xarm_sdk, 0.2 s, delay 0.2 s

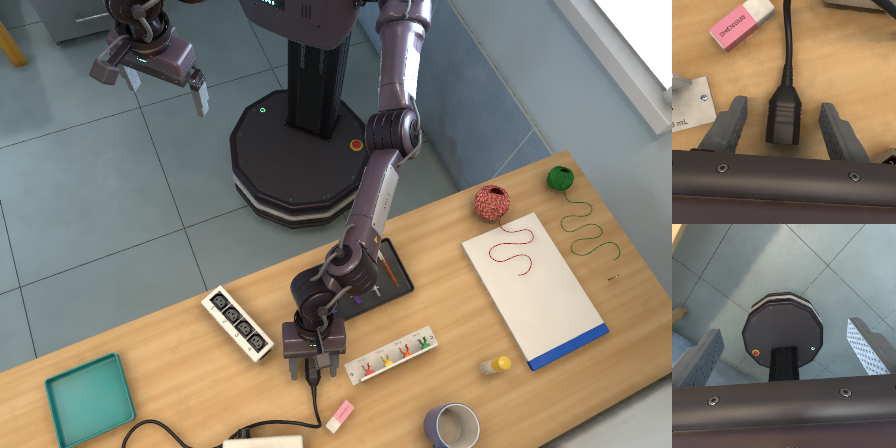R 510 -49 330, 0 0 -100, 0 -100 0, 110. L 787 329 26, 45 22 -86, 43 -90 0, 63. Camera 896 320 995, -39 -6 -92, -35 93 9
right.set_servo_cartesian([509.7, -48.8, 330.2, 179.9, 0.0, 0.0])
right.set_gripper_position(850)
left.set_servo_cartesian([787.3, 329.4, 26.3, -179.7, -30.2, 25.6])
left.set_gripper_position(490)

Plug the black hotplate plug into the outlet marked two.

right.set_servo_cartesian([509.7, -49.1, 330.2, 180.0, 0.0, 0.0])
left.set_servo_cartesian([788.0, 329.5, 19.4, -180.0, -30.6, 25.2])
left.set_gripper_position(455)
